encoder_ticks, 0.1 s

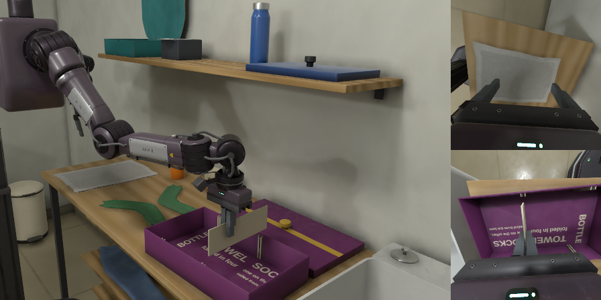R joints 17 35 70 58 -37 -97 -41, 288 -733 131, 0 0 -100, -7 100 0, 2. L joints 71 70 -87 133 -78 -23 66, 354 239 193, 18 0 -98, 98 9 18, 110. Torso joints 843. Base. Camera -307 -1423 607, 62 73 -28, 77 -64 2
2241,2448,2841,2705,1630,939,1580,2,2860,2846,1062,3565,1155,1782,2794,110,843,0,0,2048

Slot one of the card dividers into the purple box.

2236,2437,2871,2724,1619,936,1569,0,2860,2846,1062,3566,1155,1782,2794,110,843,0,0,2048
